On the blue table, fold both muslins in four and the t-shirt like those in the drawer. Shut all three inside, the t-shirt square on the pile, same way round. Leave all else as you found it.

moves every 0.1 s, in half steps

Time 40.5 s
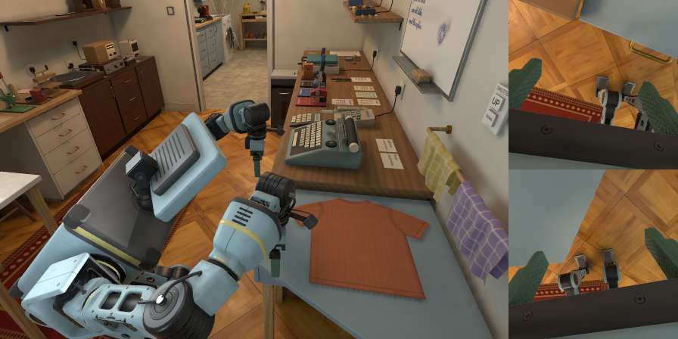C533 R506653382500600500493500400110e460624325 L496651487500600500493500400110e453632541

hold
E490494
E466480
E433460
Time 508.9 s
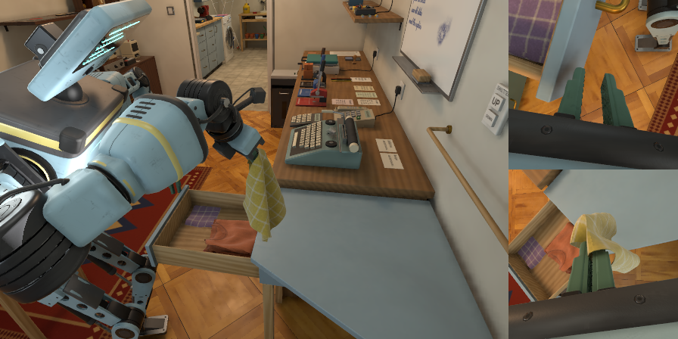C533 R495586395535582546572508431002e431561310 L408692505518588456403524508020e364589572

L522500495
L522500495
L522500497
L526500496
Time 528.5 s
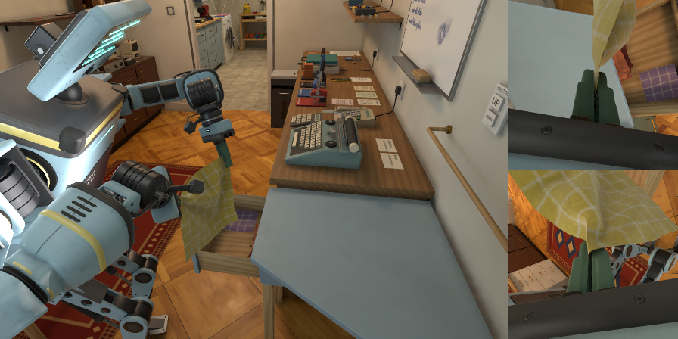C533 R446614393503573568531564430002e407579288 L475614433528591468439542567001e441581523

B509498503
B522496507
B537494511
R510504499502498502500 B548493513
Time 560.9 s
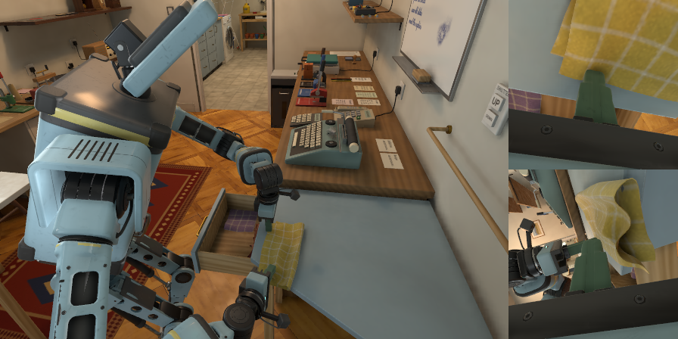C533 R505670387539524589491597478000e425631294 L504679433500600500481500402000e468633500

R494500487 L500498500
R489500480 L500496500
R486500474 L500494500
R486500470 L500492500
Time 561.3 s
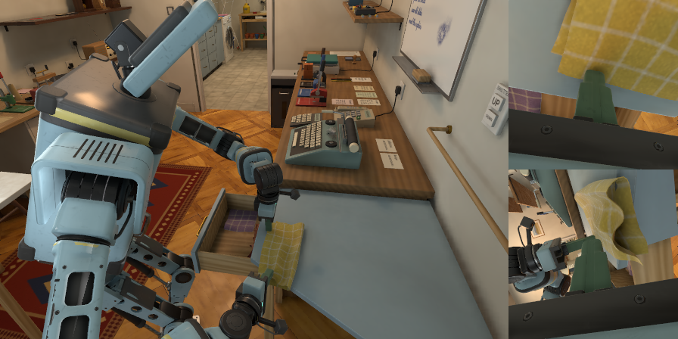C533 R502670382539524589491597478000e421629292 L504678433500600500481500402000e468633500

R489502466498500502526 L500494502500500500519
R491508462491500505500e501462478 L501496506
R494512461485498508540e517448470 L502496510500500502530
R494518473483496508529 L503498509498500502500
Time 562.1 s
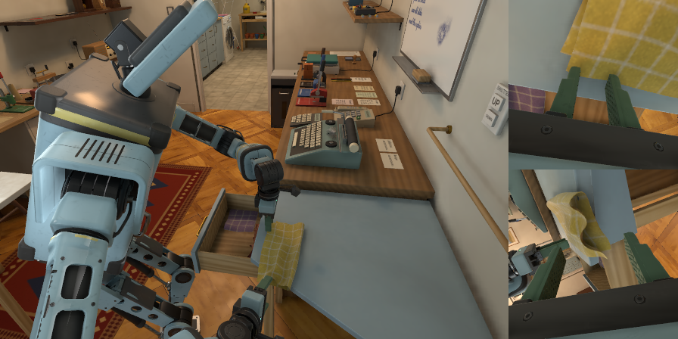C533 R501677373536541584484591462068e426618286 L505677435500600499481499402030e468632503

R506518513496500501500
R503510509
hold
hold
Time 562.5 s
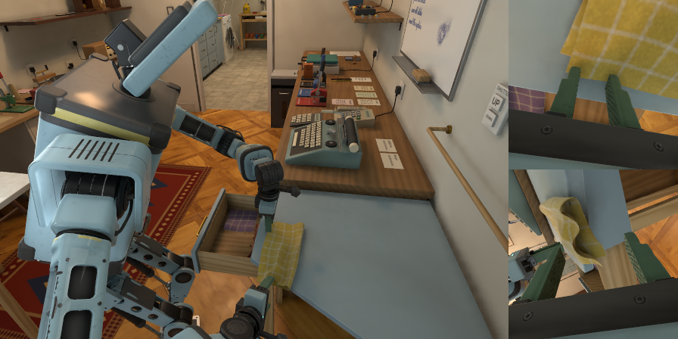C533 R502680375535543583483590460068e428620287 L505677435500600499481499402030e468632503

hold
R501500504 L500502500
R502500510
R506500515 L500504500
R505500519 L500504500
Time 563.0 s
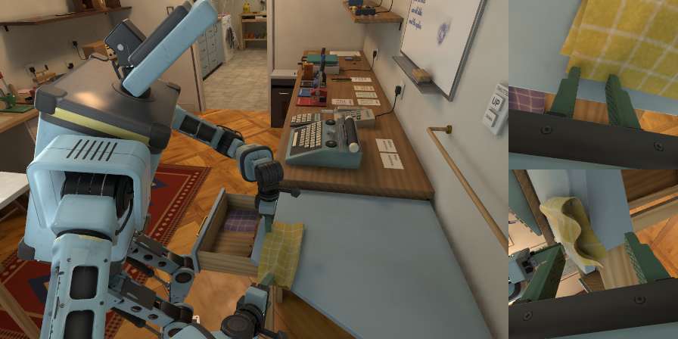C533 R502680377535543583483590460068e429620288 L505678435500600499481499402030e468632503

R507500521 L500504500
R507500523 L500504500
R505500523 L500506500
R505500521
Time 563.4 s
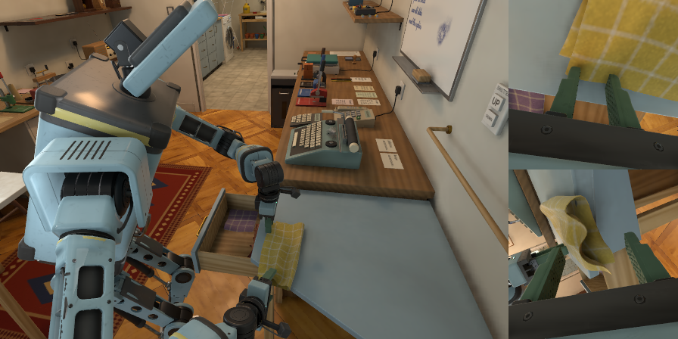C533 R504680382535543583483590460068e433622289 L505679435500600499481499402030e468633503

R506500517 L500504500
R502502510
R501502504
hold
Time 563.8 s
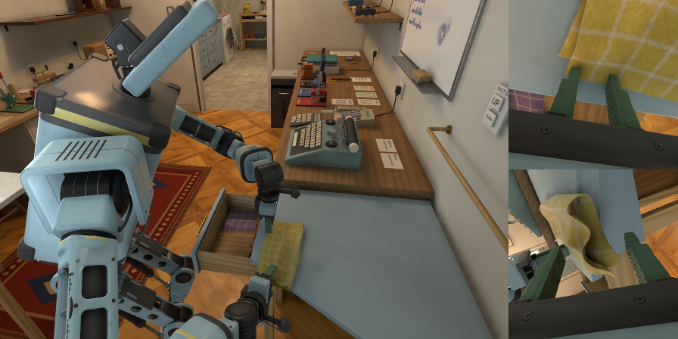C533 R504680384535543583483590460068e435623290 L505679435500600499481499402030e468633503

hold
hold
hold
R502496502500500502490
R501494504500500502480
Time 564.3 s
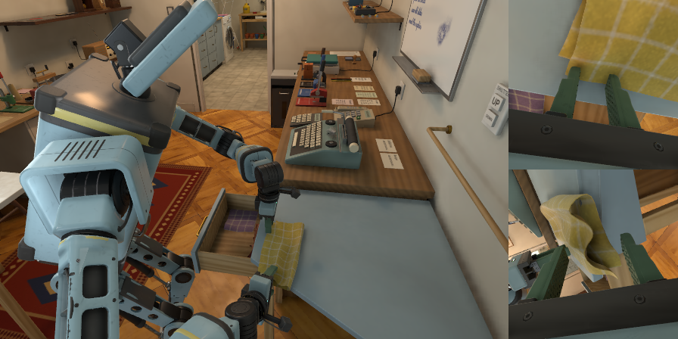C533 R505680385535544583483590460053e435623290 L505679435500600499481499402030e468633503

R501494504
R502496502500500500490
R504494503
R501494504500500500490
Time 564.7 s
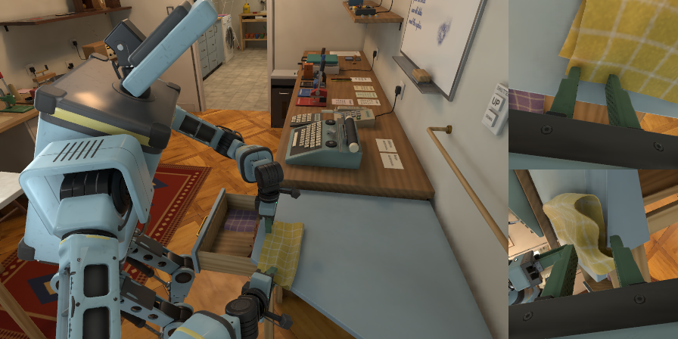C533 R505678385535544583483590460031e437622290 L505679435500600499481499402030e468633503

R501496504
R501496504500500500490
R501494504
R501494504500500500491
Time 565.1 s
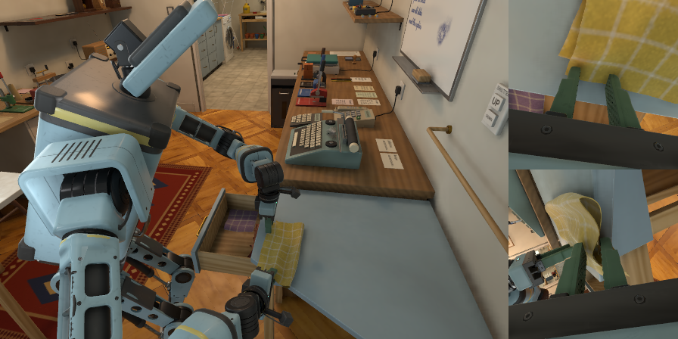C533 R505677386535544583483590460011e438621290 L505679435500600499481499402030e468633503

R501494504
R501494504
hold
R502500500
hold
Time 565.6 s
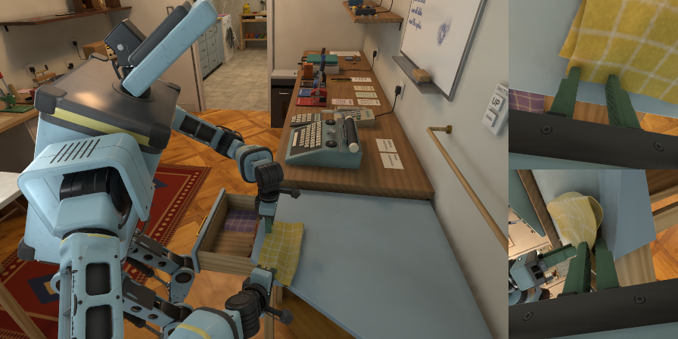C533 R505676387535544583482590460008e439620290 L505679435500600499481499402030e468633503

R502500500500500500495
hold
R500500500
hold
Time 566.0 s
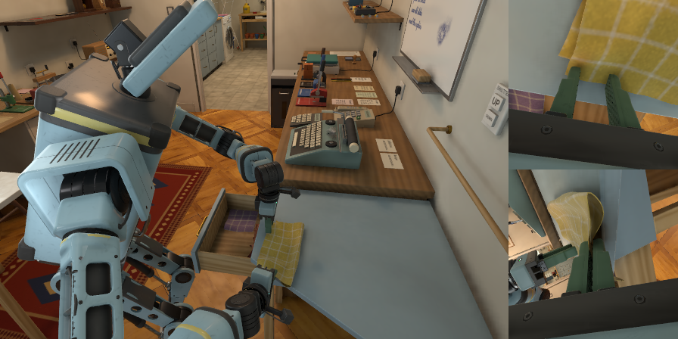C533 R506676387535544583482590460002e439620290 L505679435500600499481499402030e468633503

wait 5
L500506500
hold
hold
hold
L498508500
hold
hold
L498508498500500502496
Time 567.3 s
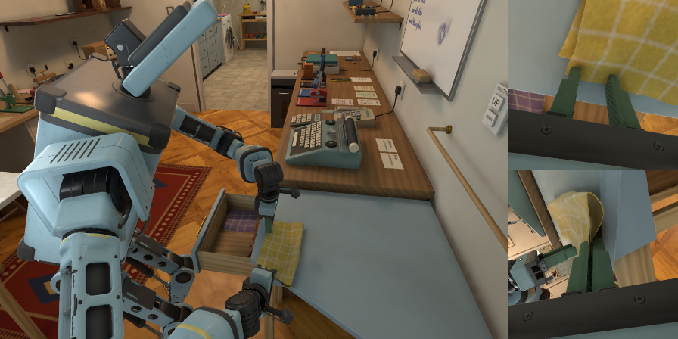C533 R505676387535544583483590460002e439620290 L505679435500600499481499402030e468633503

L499508496500500502490
L499508496
L499508496500500500496
L497508493
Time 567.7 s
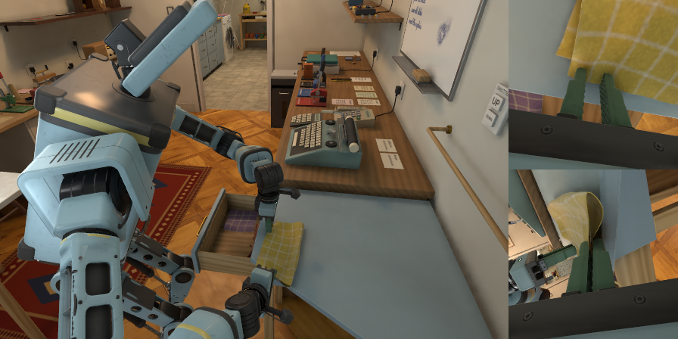C533 R505676387535544583483590460002e439620290 L505679434500600499481499402017e468633502

L497508495500500500495
L497508493
L497508495500500502496
L497508493
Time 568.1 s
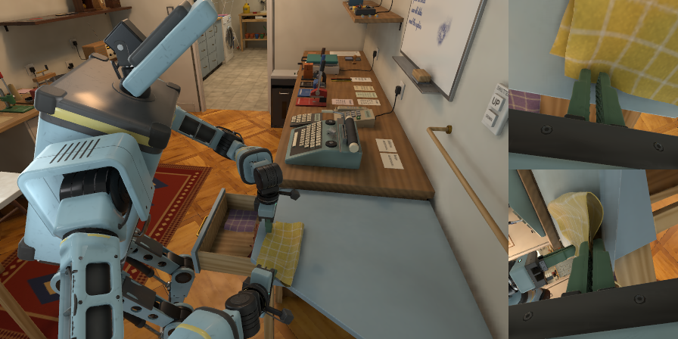C533 R505676387535544583483590460002e439620290 L504679433501600499481499402008e468633501

L497508495500500502495
hold
hold
L498508500
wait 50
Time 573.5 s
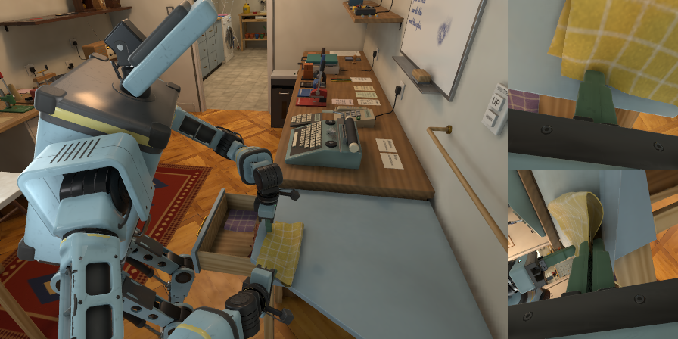C533 R505676387535544583483590460002e439620290 L504679432500600499481499402000e468633501

L497496504500500498500
R500496500 L497484508499500494513
R500490500 L498468512500500490500
R502486502 L497456518498500486521
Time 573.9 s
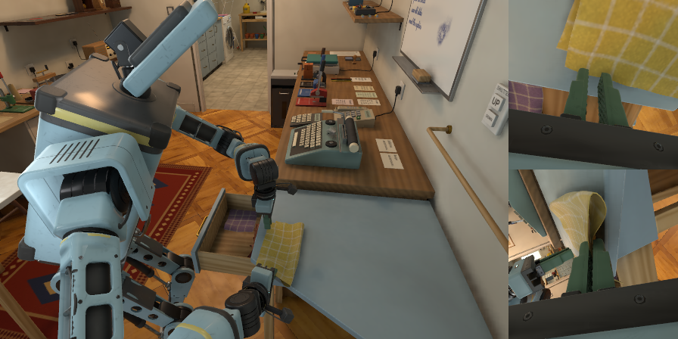C533 R506675387535544583482590460002e439619289 L504674434507600498481500402019e468633503

R502482502 L497456522498502484500
R501478504 L498462526497502481500
R503470507498502500500e527462492 L501468533495504479500
R505462509496502501500e536452491 L500474538495506477506
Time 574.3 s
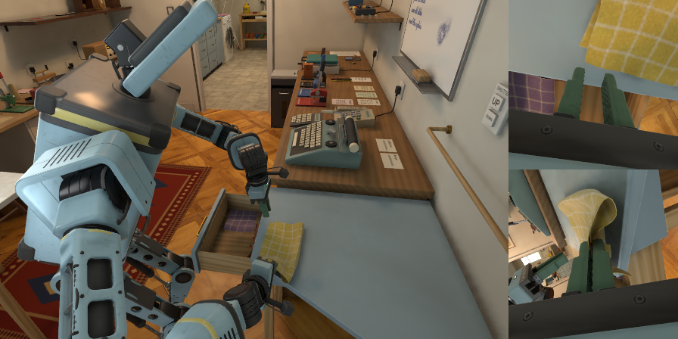C533 R506669388536545582482589459002e442614288 L503666441522597495479500402026e466631512

R506456511498502502500e529458494 L502478541495506477500
R506454515498502502500 L502482543495506479500
R506450517498502502500 L502482543493508479500
R507444519498502502500 L501482545493508477506
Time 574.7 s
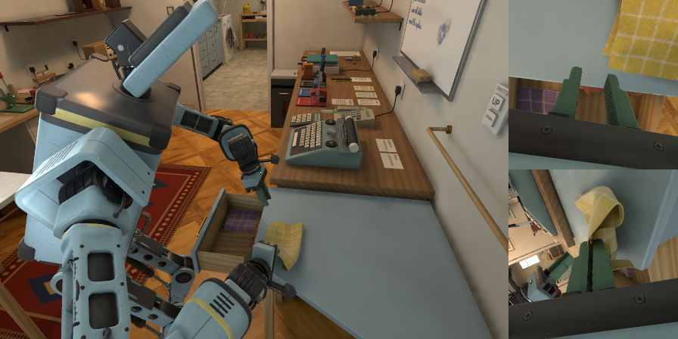C533 R508658391536547580480588457002e447607287 L504661450538592489473499404032e460630526

R509440520498504502500 L504484541493506477500e463486561
R511440520498504502500 L505484535493506477500e463486555
R511444520496504501500 L503484523493506477500
R513448520496504501500 L502484510495504479500
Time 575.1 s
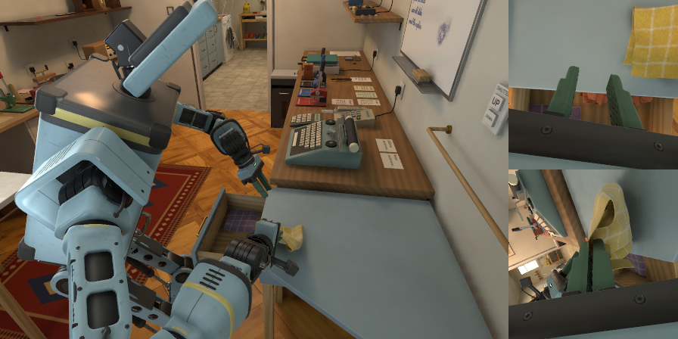C533 R510645396538550578478587455002e449607287 L504657457553583482469500405033e452628537

R515450518498506502500 L506484503495502481500
R517452519497508504500 L506486501494500483500
R519454521495510503500 L506486499496498485500
R521454521496510501500 L507486497496496485507
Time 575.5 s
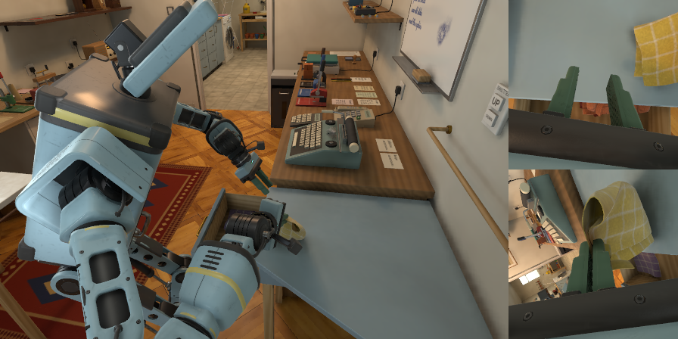C533 R514635400542553574474585454002e454610291 L506654457563575480469501405033e449628540

R525454520498510502500e539510524 L509486497494496483500
R525456520498510502500e543504527 L508486499494498483500
R525456522496510501500e546508533 L510488500496498485500
R527454522496510501500 L510488500496496485500
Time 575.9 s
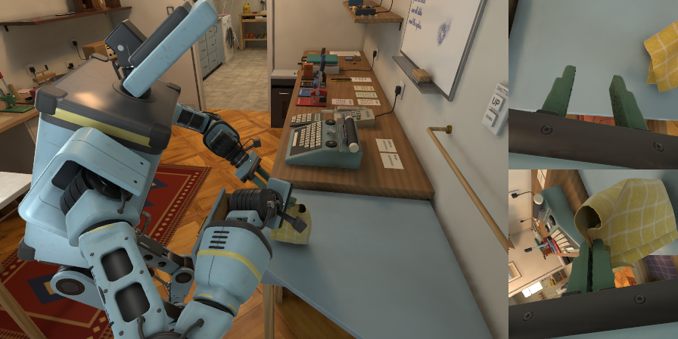C533 R520624405547555569469583454002e463612296 L508651457572566479472501404040e447630540

R529456523497508504500 L510490498494496485500
R527456522497508504500 L510490498494498483500
R527456520496510501500 L510492498494498483500
R525456520496510501500 L510492498496498485500
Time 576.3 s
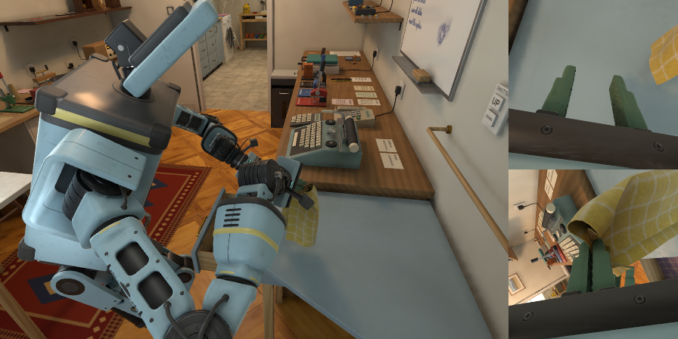C533 R526614409550558564464581454002e474612305 L510649456580556478474500404040e444632540

R525456520495510503500 L511494496496496485500
R525454520495510503500 L511494492494496483500
R523454520495510503500 L514494488497496481500e498514488
R523454520495510503500 L515494484497496481500
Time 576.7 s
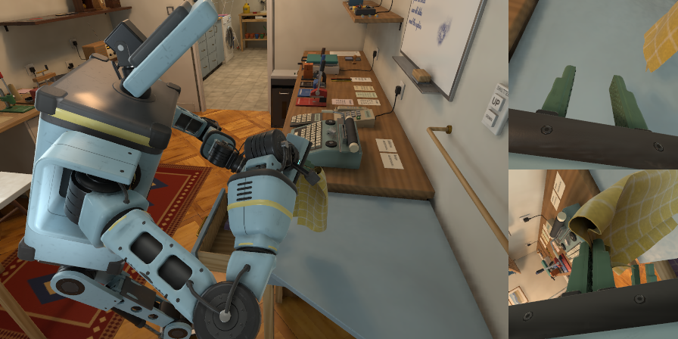C533 R531604414553562558458579454002e484608315 L513647454587544479477501403040e443636538

R524456518495510503500 L515494478496496483500
R524456518495510503500e535464538 L516496476496496483500
R524456518497510504500 L518496474496496483500
R522458517497510504500 L518496474496496485505
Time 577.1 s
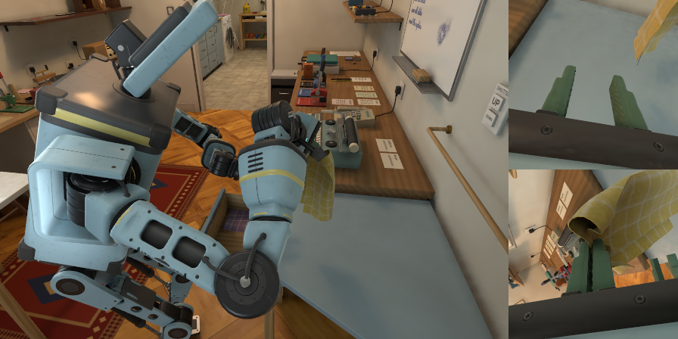C533 R537594418555565552453576456002e492601324 L517646449593532481480500402040e443641532

R518466513497508504500 L513496478496498487500
R515474510498506502500 L509498483498498490500
R509484505498504502500 L505498491
hold
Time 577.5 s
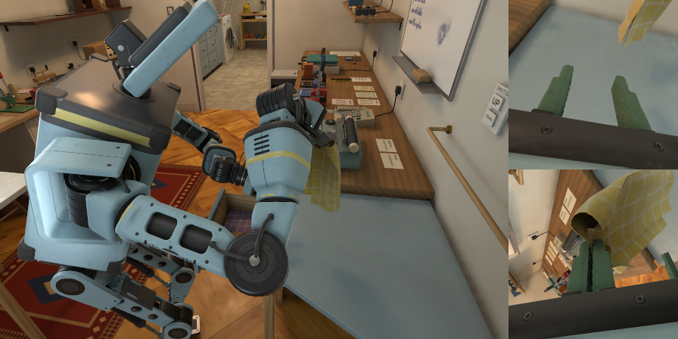C533 R539590419556567549449574456002e496596330 L519646446595526482481500402045e444644528

R500498500
L500500500
hold
hold
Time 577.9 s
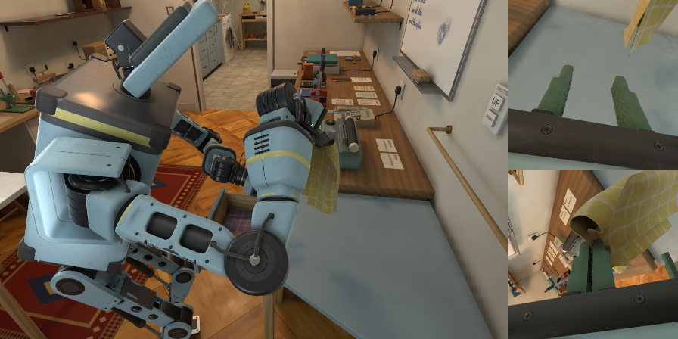C533 R539589420556567549450574456002e496596330 L519646446595526482481500402045e444643528

hold
hold
hold
hold
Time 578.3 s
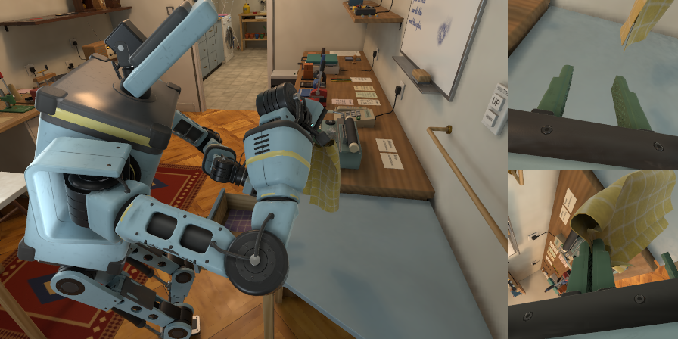C533 R539589420556567549450574456002e496596330 L519646446595526482481500402045e444643528

hold
hold
hold
hold
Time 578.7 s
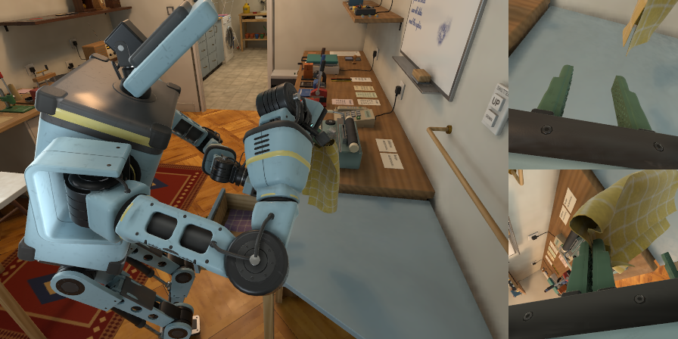C533 R539590420556567549450574456002e496596330 L519646446595526482481500402045e444643528

hold
hold
hold
hold
hold
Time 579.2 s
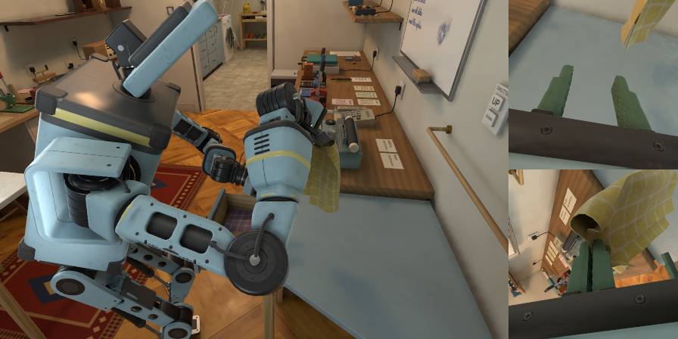C533 R539590420556567549450574456002e496596330 L519646446595526482481500402045e444643528

R500496500 L503498496499502496500
R500492500 L507494495497506493500
R500488500 L509490493496510489500
R500484500 L512486490494512487500e500490514
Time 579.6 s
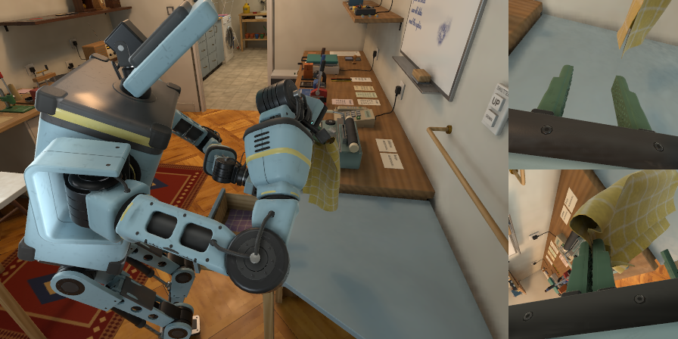C533 R539587419556567549450574456002e496595330 L520644444595520476476499403045e443643529

R500480500 L512488486492514485500
R502480500 L512484486492516483500
R502480500 L512486488492516485500
R500480500 L512484488492516485494
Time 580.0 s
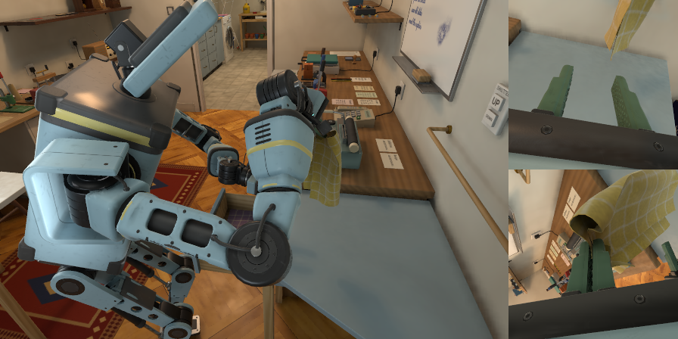C533 R539583419556567549450574456002e497593331 L523641441593507464464497407044e442642531

R498480500 L512484488492516483500
R500478500 L512482488492516483500
R500478500 L512484488492516483500
R500480500 L512484488492516485500
